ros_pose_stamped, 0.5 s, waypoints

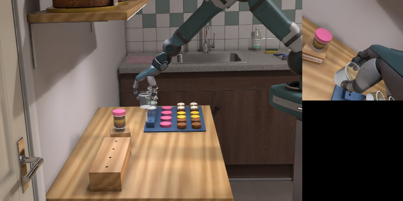R 520 -407 172, 0 -1 -100, 74 -67 0, 41, tips 15 19 124, 21 75 125, 4 76 125. Base. Camera 1238 1236 643, -40 -88 -26, -91 42 -3
pose: {position: {x: 0.5198, y: -0.4074, z: 0.1725}, orientation: {x: 0.915, y: 0.404, z: -0.002, w: 0.004}}
gripper: {position: 0.0410}
thumb: {thumb_x: 0.0153, thumb_y: 0.0194, thumb_z: 0.1242}
index: {index_x: 0.0214, index_y: 0.0753, index_z: 0.1249}
middle: {middle_x: 0.0041, middle_y: 0.0756, middle_z: 0.1252}
base: {forward: 0.0000, left: 0.0000, turn_left: 0.000}

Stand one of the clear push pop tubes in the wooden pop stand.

pose: {position: {x: 0.6386, y: -0.2505, z: 0.1912}, orientation: {x: 0.842, y: 0.539, z: -0.003, w: 0.002}}
gripper: {position: 0.0260}
thumb: {thumb_x: 0.0160, thumb_y: 0.0262, thumb_z: 0.1232}
index: {index_x: 0.0212, index_y: 0.0709, index_z: 0.1242}
middle: {middle_x: 0.0041, middle_y: 0.0734, middle_z: 0.1249}
base: {forward: 0.0001, left: 0.0000, turn_left: -0.001}
